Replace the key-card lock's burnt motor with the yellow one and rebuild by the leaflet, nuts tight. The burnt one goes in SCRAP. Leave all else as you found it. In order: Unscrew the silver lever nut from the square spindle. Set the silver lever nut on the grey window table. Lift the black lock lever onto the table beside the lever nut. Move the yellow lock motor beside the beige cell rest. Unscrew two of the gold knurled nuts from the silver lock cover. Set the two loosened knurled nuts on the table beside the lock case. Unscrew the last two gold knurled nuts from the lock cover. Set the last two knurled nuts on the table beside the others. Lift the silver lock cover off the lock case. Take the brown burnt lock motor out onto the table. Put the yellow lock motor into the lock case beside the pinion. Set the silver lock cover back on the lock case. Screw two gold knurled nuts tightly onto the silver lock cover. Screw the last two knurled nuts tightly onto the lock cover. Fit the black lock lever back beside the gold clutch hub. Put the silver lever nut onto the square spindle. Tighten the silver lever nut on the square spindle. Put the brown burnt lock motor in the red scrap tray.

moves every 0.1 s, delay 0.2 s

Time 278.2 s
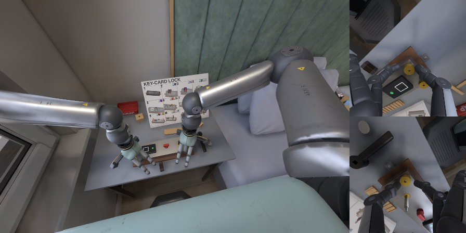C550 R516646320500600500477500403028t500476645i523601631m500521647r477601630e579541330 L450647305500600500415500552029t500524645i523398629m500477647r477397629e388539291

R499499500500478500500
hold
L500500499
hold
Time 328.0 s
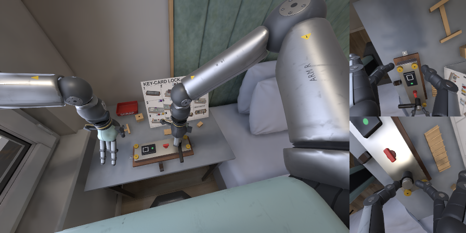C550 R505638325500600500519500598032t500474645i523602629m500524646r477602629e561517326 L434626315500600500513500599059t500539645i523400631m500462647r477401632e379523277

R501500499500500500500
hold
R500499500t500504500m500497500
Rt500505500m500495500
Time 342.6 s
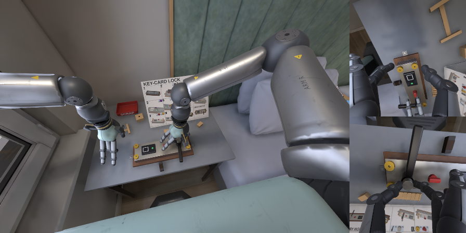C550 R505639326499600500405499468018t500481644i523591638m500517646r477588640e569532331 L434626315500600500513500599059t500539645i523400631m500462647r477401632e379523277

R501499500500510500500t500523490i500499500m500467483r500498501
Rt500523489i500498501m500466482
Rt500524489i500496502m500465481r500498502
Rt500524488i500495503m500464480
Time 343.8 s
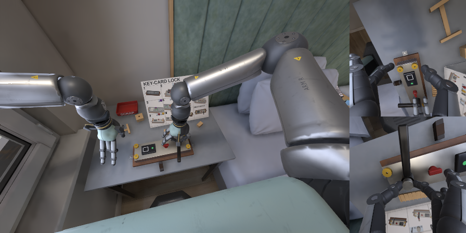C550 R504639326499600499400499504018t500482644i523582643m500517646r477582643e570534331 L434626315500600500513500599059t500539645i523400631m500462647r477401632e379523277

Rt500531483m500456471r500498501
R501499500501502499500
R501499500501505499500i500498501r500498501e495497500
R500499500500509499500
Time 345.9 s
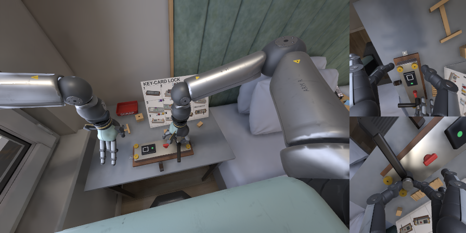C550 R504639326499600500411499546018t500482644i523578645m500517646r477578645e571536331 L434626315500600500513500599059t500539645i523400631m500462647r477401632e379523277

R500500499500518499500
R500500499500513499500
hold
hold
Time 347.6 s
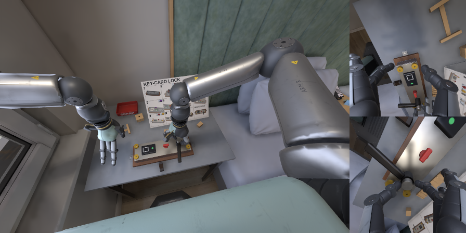C550 R504639326500600500423500564029t500476644i523578645m500523646r477578645e570537331 L434626315500600500513500599059t500539645i523400631m500462647r477401632e379523277

R500498499499453500500i500516490r500516490
R500498499500448500500i500513491r500514490
R500498499500447500500i500505496e495489498
R500498500500448500500t500499500r500506495
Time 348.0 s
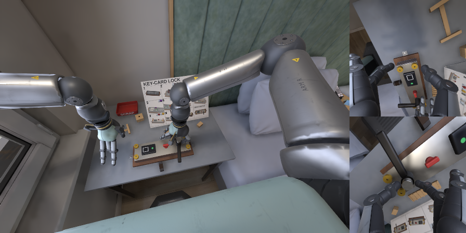C550 R504639325500600500404500528031t500475644i523595636m500523646r477592637e569534331 L434626315500600500513500599059t500539645i523400631m500462647r477401632e379523277

R500498500500448500500i500504496
R500498499500448500500i500504497r500502498
R501498499500460500500i500504496e497493499
R501499499500481500500
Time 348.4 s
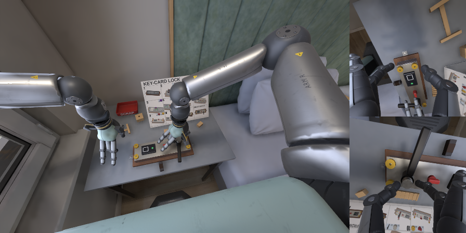C550 R504638326500600500413500451031t500475644i523599632m500524646r477601630e568530330 L434626315500600500513500599059t500539645i523400631m500462647r477401632e379522277

R500499499500495500500i500502498
Rr500501500
hold
R501500499500503500500
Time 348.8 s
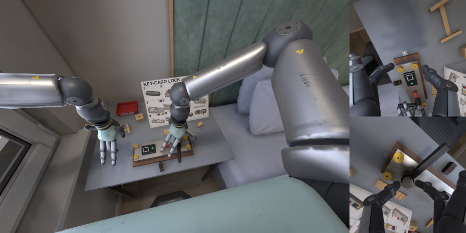C550 R504638325500600500437500423032t500474644i523603629m500524646r477602629e567528330 L434626315500600500513500599059t500539645i523400631m500462647r477401632e379523277

R501502498500508500500
R501502498500508500500
R501501499
hold
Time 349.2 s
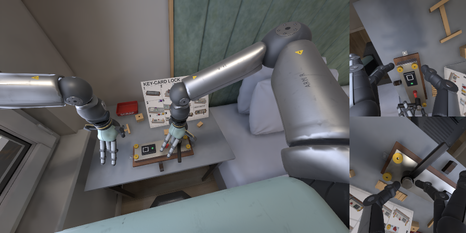C550 R504639325500600500433500426032t500474644i523603629m500524646r477603629e567529330 L434626315500600500513500599059t500539645i523400631m500462647r477401632e379523277

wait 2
R501499499t500502500m500497500
Rt500506500m500494500
R501499500t500509500m500491500
Rt500504500m500496500
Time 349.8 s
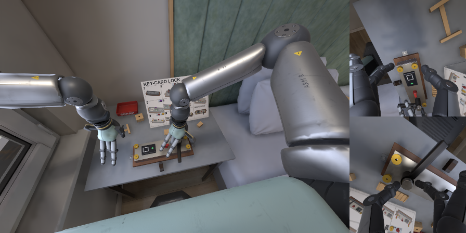C550 R504639325500600500430500428031t500475644i523603629m500523646r477603629e567530330 L434626315500600500513500599059t500539645i523400631m500462647r477401632e379523277

R501500500t500499500m500500501
R501500500500501500500t500511496i500497503m500482493r500498502
R501500500500504500500t500523489i500494505m500465480r500495504
R500499501500507500500t500532483i500494505m500454469r500494505
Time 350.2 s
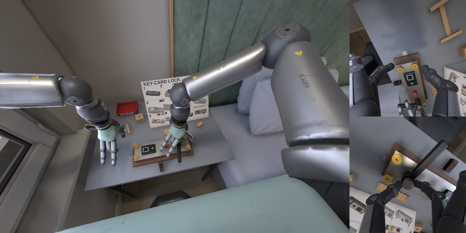C550 R505639325500600500430500428022t500479645i523603629m500519647r477603629e567530330 L434626315500600500513500599059t500539645i523400631m500462647r477401632e379523277

R500499501501512500500i500494505m500456470r500494505
R500499501501516500500i500494505m500455469r500494505e499500500
R500499501501512500500i500494505r500494505
R500499501501505500500i500493505m500455470r500493505
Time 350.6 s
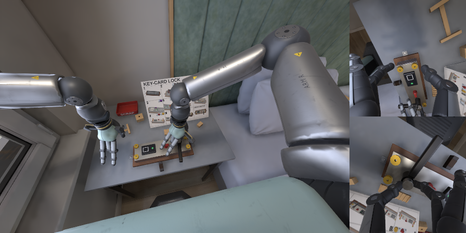C550 R505639326500600499423499436018t500482644i523597634m500517646r477597634e568531330 L434626315500600500513500599059t500539645i523400631m500462647r477401632e379523277

hold
hold
R501499500500504500500
R501499499500508500500i500498501r500498501
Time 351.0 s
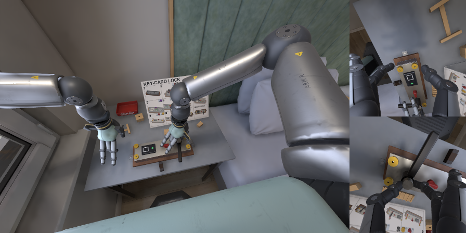C550 R504639326500600499417499444018t500482644i523590640m500517646r477590639e568530330 L434626315500600500513500599059t500539645i523400631m500462647r477401632e379523277

R501499499501514499500
R501499499501517499500i500497501m500455469r500498501
R501499499501512500500i500497502r500497502
Ri500496502r500496502
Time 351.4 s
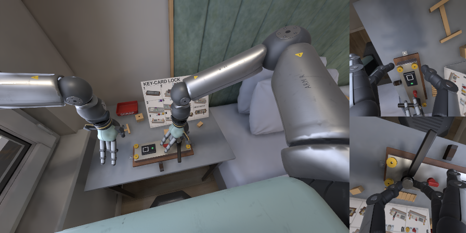C550 R504639326499600499411499454017t500482644i523587641m500517646r477587641e568531330 L434626315500600500513500599059t500539645i523400631m500462647r477401632e379523277

hold
hold
R501499499500494499500i500498501r500498501
R500500499500488499500
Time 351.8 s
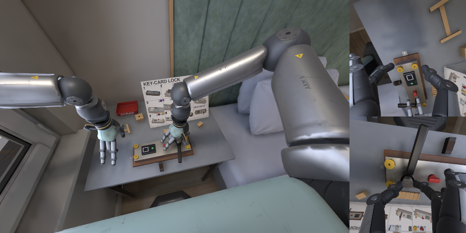C550 R504639326499600500407499463017t500482644i523583643m500517646r477583643e569531330 L434626315500600500513500599059t500539645i523400631m500462647r477401632e379523276

R499500500501486499500
R499500500501486499500
R500500500501492499500
Rt500526487i500498501m500457472r500498501
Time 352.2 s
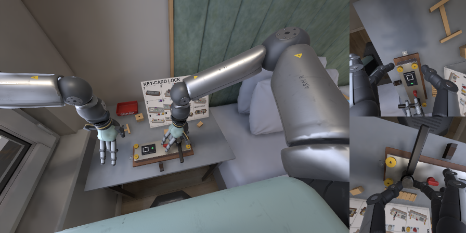C550 R504639326499600499414499450016t500483643i523581644m500517646r477582644e568531330 L434626315500600500513499599059t500539645i523400631m500462647r477401632e379523277

Rt500521491m500464479
Rt500524488m500460475
Rt500520491m500466482
Rt500507498i500501500m500488496r500501500
Rt500499500m500501500
hold
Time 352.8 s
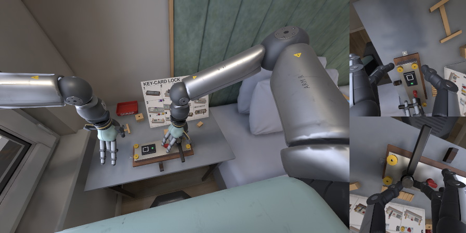C550 R504639326499600499417499444017t500483643i523579645m500517646r477580645e568531330 L434626315500600500513500599059t500539645i523400631m500462647r477401632e379523277

Rm500501500
R500499499500499500500t500500499
Rt500498500m500502500
Rt500493500i500507496m500507500r500507496
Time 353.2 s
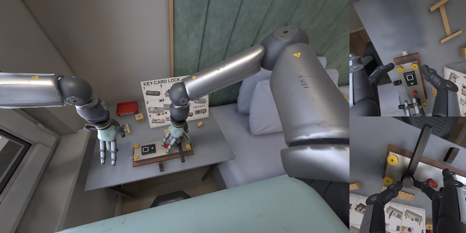C550 R504639326500600500417500444021t500481644i523581645m500519646r477581645e567531330 L434626315500600500513500599059t500539645i523400631m500462647r477401632e379523277

Rt500491501i500513492m500507500r500509495
Rt500494501r500515490
Ri500509494m500502500r500510493
Ri500508494
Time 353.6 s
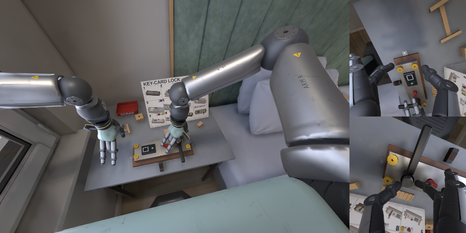C550 R504639326500600500418500443031t500475644i523587641m500524646r477587642e567531330 L434626315500600500513500599059t500539645i523400631m500462647r477401632e379523277

R501498499i500506495r500504496
R501492499i500505496r500504496
R501484500i500504497r500507494e501487496
R500477500r500509493
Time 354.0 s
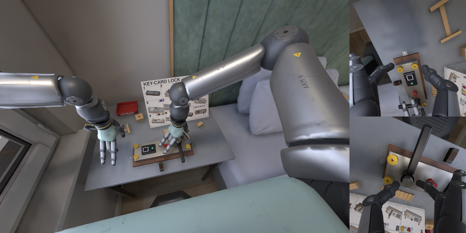C550 R504639326500600500418500443036t500473645i523597634m500526646r477596635e567531330 L434626315500600500513500599059t500539645i523400631m500462647r477401632e379523277

R500475499i500504496r500507494
R501484499r500503498
R501495499i500504496
hold
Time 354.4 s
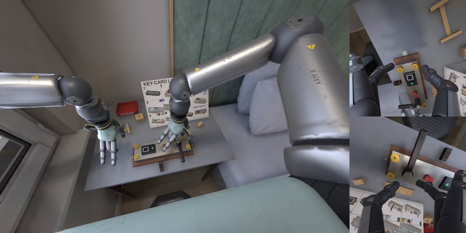C550 R504630326500600500418500443036t500473645i523599632m500526646r477602630e569524328 L434626315500600500513500599059t500539645i523400631m500462647r477401632e379523277

Ri500504496
R502499499 L502500498t500498500i500498498m500502500r500497497
R512499501 L509502495t500495500m500505500
R524499504500498500500 L518505492500501500500t500491500m500509500
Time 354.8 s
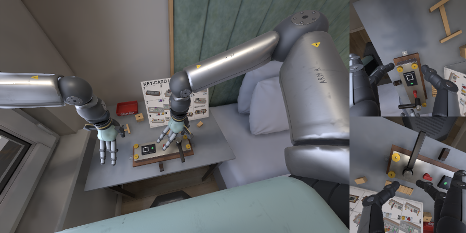C550 R504629326500600500418500443036t500473645i523599632m500526646r477602629e569524328 L434626315500600500513500599059t500539645i523400631m500462647r477401632e379523276

R537500506500488500500 L529508488500504501500t500489500m500511500
R547500508500475500500 L537511485500509501500t500488500m500511500
R552500509500462500500e544496483 L541513483499522501500t500496499m500506499e533501529
R552500509500454500500e541496480 L542513482499535502500t500485495i500499499m500522492r500499499
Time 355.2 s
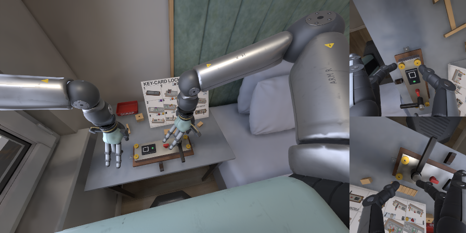C550 R513629328500600500422500437036t500473645i523599632m500526646r477603629e579524326 L441628312500600500516500599044t500532645i523400632m500470647r477401633e383523281

R551500508500451499500e541500479 L543513481499540502500t500498500i500497497m500502500r500496496
R550500508500453499500e540503477 L543514481498540501500t500498500m500502500r500496496
R548499508500461499500e541512477 L543514481498541501500t500488496i500499499m500516494r500498498
R545499507500471499500e538515477 L543514481498541501500t500500501i500496497m500497502r500495496
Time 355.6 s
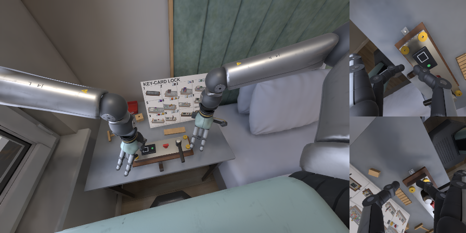C550 R535630332500600500475500403036t500473645i523599632m500526646r477603629e598523317 L459635304497600499557502582017t500521643i523401633m500486643r477402633e399524294

R529499503500484499500 L541513482498537501500r500496496
L536512483498531501500m500488504
R499499499 L523513489499518500500r500496496
L511514493r500498498
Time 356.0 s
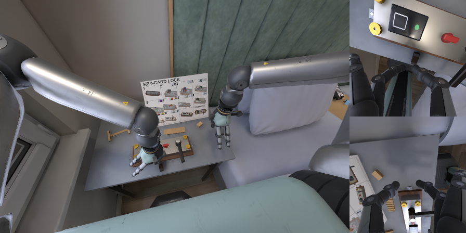C550 R552630335499600500519500402036t500473645i523599632m500526646r477603629e612528307 L477641296494600498594506535016t500519644i523399631m500485646r477401632e421527304

R498499499500500500500 L504509496
R499499499
L500500499r500495495
hold
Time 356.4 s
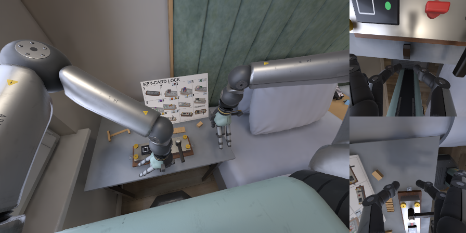C550 R552630335500600500519500402036t500473645i523599632m500526646r477603629e613527308 L484646293493600498598507519024t500522645i523398629m500480647r477403634e431531307

hold
hold
hold
R498499499 L499499499
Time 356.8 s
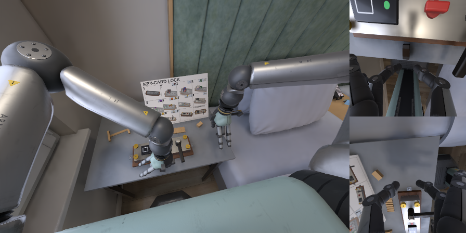C550 R552630335500600500519500402036t500473645i523599632m500526646r477603629e613528308 L484646293494600498598507520024t500522645i523398629m500480647r477403634e430531307

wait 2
L499500499
hold
L498503499
L496510499
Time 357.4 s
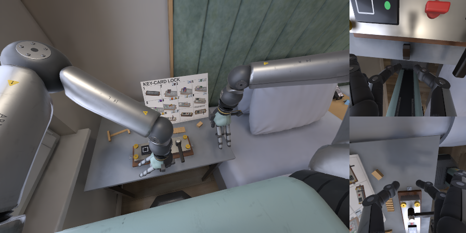C550 R552630335500600500519500402036t500473645i523599632m500526646r477603629e612528308 L484646293494600498598507520024t500522645i523398629m500480647r477402634e430531307

L495517498
L494519498501499500500
L495518498
L497514499
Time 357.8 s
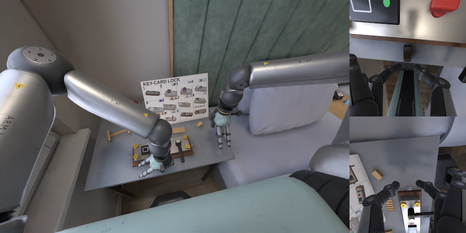C550 R552630335500600500519500402036t500473645i523599632m500526646r477603629e612528308 L483651293494600498598507520024t500522645i523398629m500479647r477402634e430534308

L499511499
L499508499
L499505499
hold
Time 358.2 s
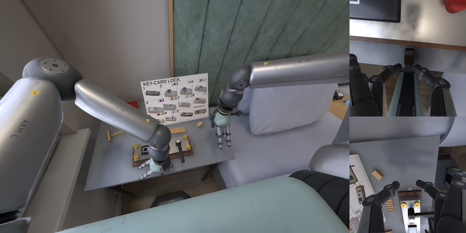C550 R552630335500600500519500402036t500473645i523599632m500526646r477603629e612528308 L482658293494600499598507520024t500522645i523398629m500479647r477402634e430540309

hold
hold
Lt500497500m500503500
Lt500496500m500505500
Lt500495500
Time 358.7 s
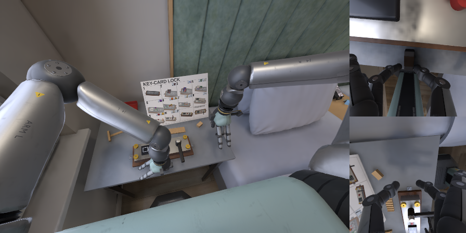C550 R552630335500600500519500402036t500473645i523599632m500526646r477603629e612528308 L482659293494600499598506521024t500522645i523398629m500480647r477402634e431541309

Lt500496500m500505500
Lt500499500m500503499
Lt500494497i500503503m500512495r500497497
Lt500488495i500506505m500519491r500501500
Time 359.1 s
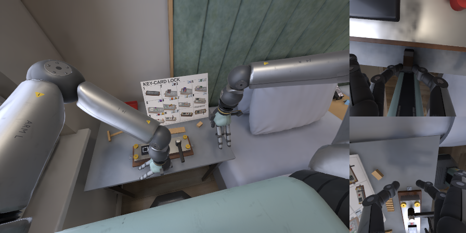C550 R552630335500600500519500402036t500473645i523599632m500526646r477603629e612528308 L482659293494600499598506521017t500518645i523398629m500483647r477402634e430541309

Lt500486494i500506505m500521490r500503503
Lt500486494i500506505r500504503
Li500506505m500520491r500503502
Li500506505r500503502
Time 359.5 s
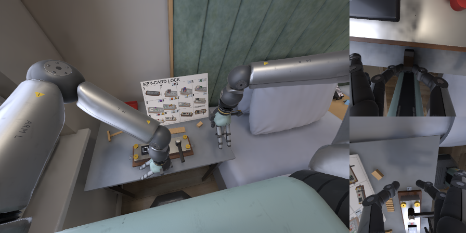C550 R552630335500600500519500402036t500473645i523599632m500526646r477603629e612528308 L482659293494600499598506521014t500517644i523403634m500485646r477406637e430541309

Li500506504r500504503
Lr500505503
L500497499r500503502
L500491499
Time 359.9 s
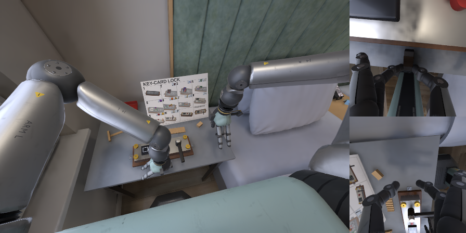C550 R552630335500600500519500402036t500473645i523599632m500526646r477603629e612528308 L482659293494600499598506521014t500517644i523412641m500485646r477410640e430541309

L499484499r500502501
L499478499r500501501
L499480499e495483497
L500488499e498489498
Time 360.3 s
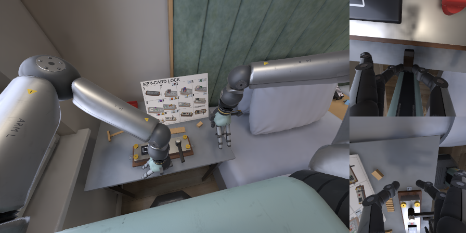C550 R552630335500600500519500402036t500473645i523599632m500526646r477603629e612528308 L482654293494600499598506521014t500517644i523415643m500485646r477414642e430538309

Lr500498499e500497499
hold
hold
R499498499 Li500496498r500497498
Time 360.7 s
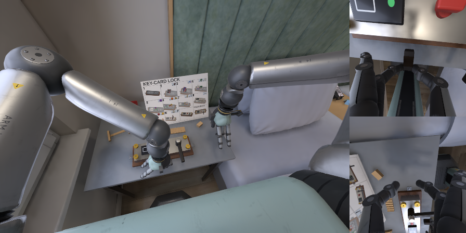C550 R552629335500600500519500402036t500473645i523599632m500526646r477603629e612527308 L482650293494600499598506521014t500517644i523415643m500485646r477412641e429533308

hold
Lr500497498
Li500497498r500497498
Li500497498r500497498
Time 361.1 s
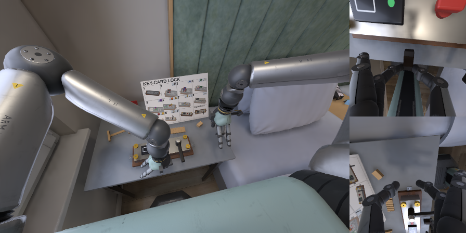C550 R552629335500600500519500402036t500473645i523599632m500526646r477603629e612527308 L482650293494600499598506521014t500517644i523413641m500485646r477410639e429533308

Li500497497r500497498
Li500497498r500497498
hold
hold
L499489499500500499500
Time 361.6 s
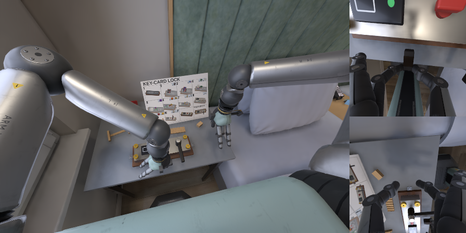C550 R552629335500600500519500402036t500473645i523599632m500526646r477603629e612527308 L482650293494600499598506521014t500517644i523408638m500485646r477406637e429533308

L499478499500500497500
L499468499501500496500
L499465498501500495500
R500499499 L499477499
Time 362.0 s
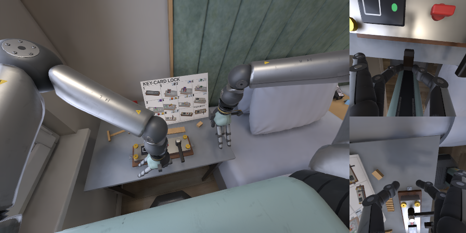C550 R552629335500600500519500402036t500473645i523599632m500526646r477603629e612527308 L482644293496600499598504521014t500517644i523408638m500485646r477406636e426530306

L499492499
hold
hold
B501500500
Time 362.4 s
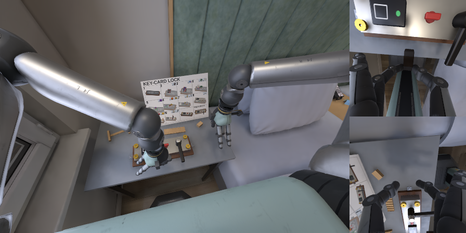C550 R552629336500600500519500402036t500473645i523599632m500526646r477603629e613527308 L482636293500600500598500521014t500517644i523408638m500485646r477406636e420524303

B508500500
B520500500
B532499501
L499501503 B542499501
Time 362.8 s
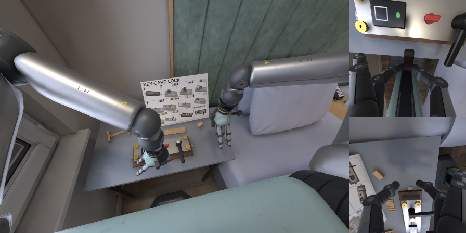C550 R552629336500600500519501402036t500473645i523599632m500526646r477603629e612528308 L482636294500600500598500521014t500517644i523408638m500485646r477406636e420524304

B546498501
L500499500500500499500 B545498500
L500498497 B538499500
B527500500
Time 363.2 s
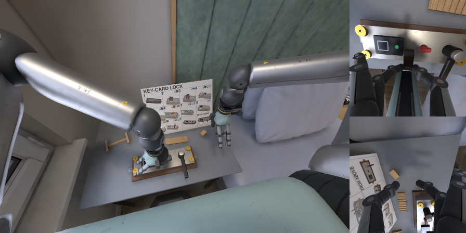C550 R552630336500600500519500402036t500473645i523599632m500526646r477603629e613527305 L482636293500600499598500521014t500517644i523408638m500485646r477406636e421524300

B513500501
hold
hold
hold
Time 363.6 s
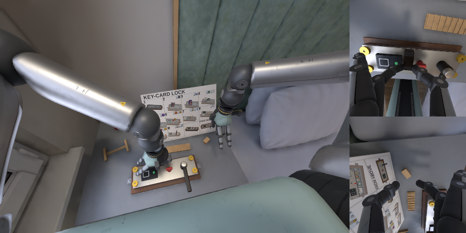C551 R552629334500600500519500402036t500473645i523599632m500526646r477603629e613527306 L482636292501600499598500521014t500517644i523408638m500485646r477406636e420524302

hold
hold
hold
hold
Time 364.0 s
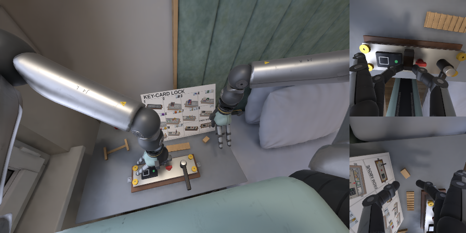C550 R552629336500600500519500402036t500473645i523599632m500526646r477603629e612527308 L482636293500600500598500521014t500517644i523408638m500485646r477406636e420524303

hold
hold
L492499507
L484500517
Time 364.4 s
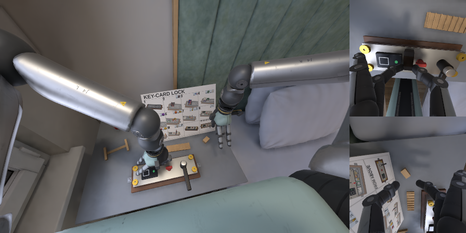C550 R552629335500600500519500402036t500473645i523599632m500526646r477603629e613527308 L482636293500600500598500521014t500517644i523408638m500485646r477406636e420524303

L476500526
L470499532
L466499536
L465499538
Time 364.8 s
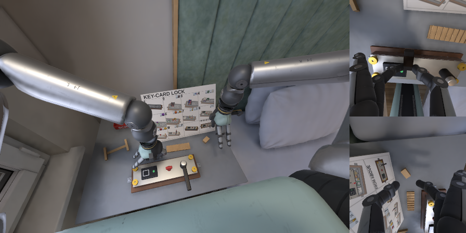C550 R552629335500600500519500402036t500473645i523599632m500526646r477603629e613527308 L474636302500600500598500521014t500517644i523408638m500485646r477406636e413524301

L466499539e481498490
L465500540
L464500539
L464499539
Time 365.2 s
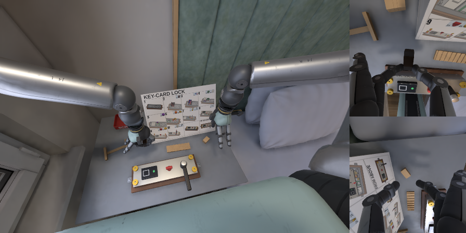C550 R552629335500600500519500402036t500473645i523599632m500526646r477603629e613527308 L460636319501600499598500521014t500517644i523408638m500485646r477406636e402524296

L465499539
L464499539
L465499539e496512502
L465499539501500501500
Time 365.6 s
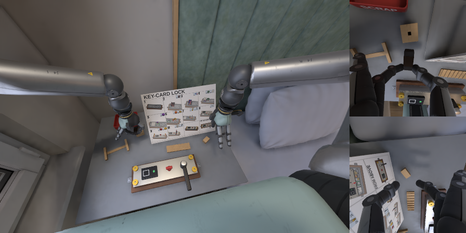C550 R552629335500600500519500402036t500473645i523599632m500526646r477603629e613527308 L445636337501600499598499521014t500517644i523408638m500485646r477406636e397525293

L465500538e504514507
L465499538e506515508
L466499537e511516511
L470499534e513518512
